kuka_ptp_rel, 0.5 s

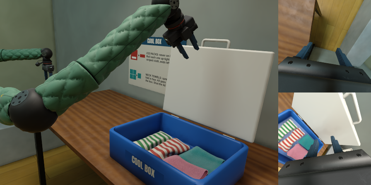R joints 122 85 -83 73 -100 84 -73, 663 -955 469, 66 -18 -73, 60 -46 66, 41. L joints 97 57 -89 110 95 -95 49, 731 298 147, 0 1 -100, 7 100 1, 79. Torso joints 527. Camera -76 -1317 525, 74 61 -27, 64 -77 3

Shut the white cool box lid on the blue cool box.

R: PTP_REL {A1 0.31, A2 -3.27, A3 1.10, A4 -6.00, A5 4.66, A6 -7.97, A7 -16.80}
R: GRIP(37.9)
